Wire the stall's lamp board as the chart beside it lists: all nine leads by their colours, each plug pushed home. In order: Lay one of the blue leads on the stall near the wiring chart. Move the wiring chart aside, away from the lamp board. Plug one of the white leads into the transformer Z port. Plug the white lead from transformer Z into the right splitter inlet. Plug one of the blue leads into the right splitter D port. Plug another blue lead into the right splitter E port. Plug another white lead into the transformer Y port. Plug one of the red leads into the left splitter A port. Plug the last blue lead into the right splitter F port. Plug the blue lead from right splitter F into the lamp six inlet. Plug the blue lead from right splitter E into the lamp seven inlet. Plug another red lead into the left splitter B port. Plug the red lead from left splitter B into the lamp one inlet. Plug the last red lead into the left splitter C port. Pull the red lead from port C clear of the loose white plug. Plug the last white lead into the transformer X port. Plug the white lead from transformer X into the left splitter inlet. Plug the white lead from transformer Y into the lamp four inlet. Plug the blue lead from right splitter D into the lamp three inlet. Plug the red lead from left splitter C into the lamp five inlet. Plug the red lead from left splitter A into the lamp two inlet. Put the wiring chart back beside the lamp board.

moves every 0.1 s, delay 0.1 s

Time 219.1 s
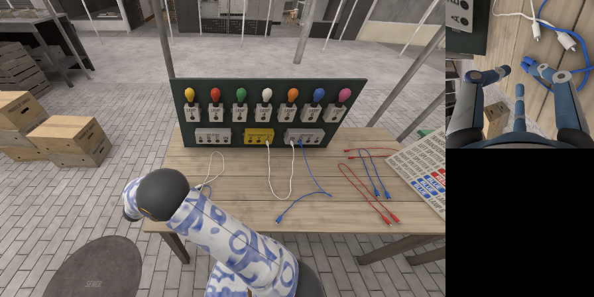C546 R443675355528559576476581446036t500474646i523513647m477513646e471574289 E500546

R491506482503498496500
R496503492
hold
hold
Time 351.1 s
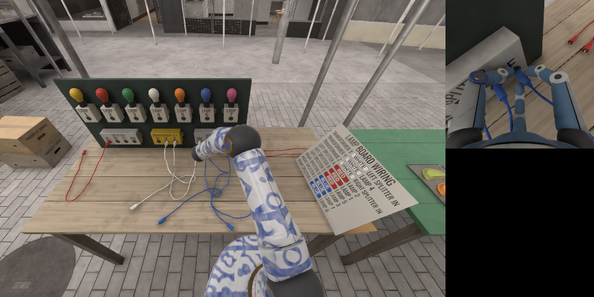C546 R502664423542549577545562436029t500480645i521512647m479512646e513577331 E500546

R501502499505497500500t500493502i501500500
R502504498510493499500t500492502m498501500
R502505498512492499500t500492502m501500500
R502505497512491499500t500493502m502499500
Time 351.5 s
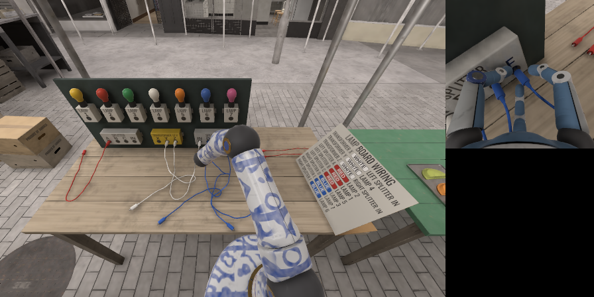C546 R503666422537539584550568447036t500475646i522513647m476514647e512578331 E500546

R503505497513491499500e501509505
R503505497512492500500m502499500
R502504498508495500500t500502500
Rt500504499
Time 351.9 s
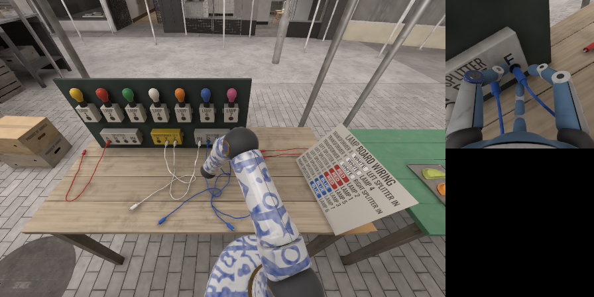C546 R504667421527525593555575464036t500472647i522512647m478513647e512581332 E500546

hold
hold
hold
R501500500499497500500
R502501499499495500500t500503500i497499500m503498500
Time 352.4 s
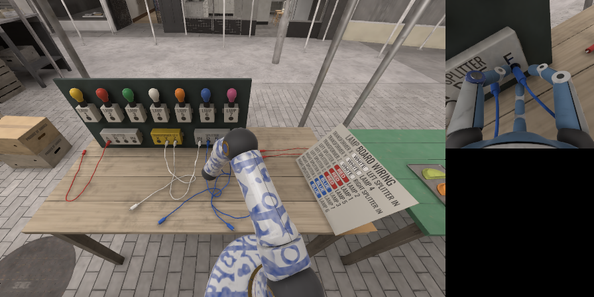C546 R504667421527525593556575464034t500474647i522512647m478513647e513581332 E500546

Rt500505500i495497500m505497500
R501500500t500505500
Rt500505500i495497500m505497500
Rt500505500i495497500m505497500
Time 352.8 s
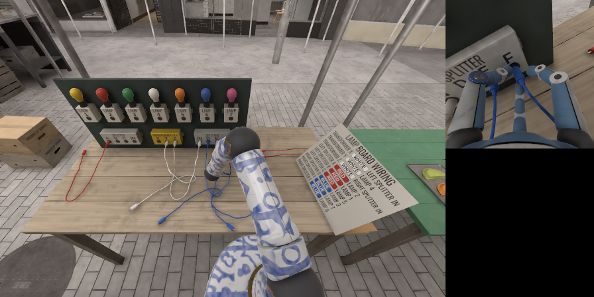C546 R504668421523526594557574465025t500479647i518510647m483510647e514580332 E500546

Rt500505500i495497500m505497500
Rt500503500i495497500m505497500
Rt500499500i495497500m505497500
Rt500506497i493496496m507496496
